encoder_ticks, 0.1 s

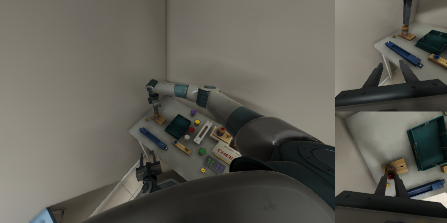R joints 62 16 -80 66 -116 81 -46, 682 -91 96, 0 0 -100, -100 -10 0, 24. L joints -14 15 -58 121 -51 -71 62, 373 39 78, 81 0 -58, 0 -100 0, 60. Torso joints 919. Base. Camera 126 -22 816, 58 -18 -79, -29 -96 0
2753,2229,1142,2804,733,2972,1529,24,1886,2224,1393,3422,1471,1239,2754,60,919,0,0,2048

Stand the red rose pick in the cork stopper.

2748,2226,1140,2796,729,2964,1526,23,1886,2224,1393,3422,1471,1239,2754,60,919,0,0,2048
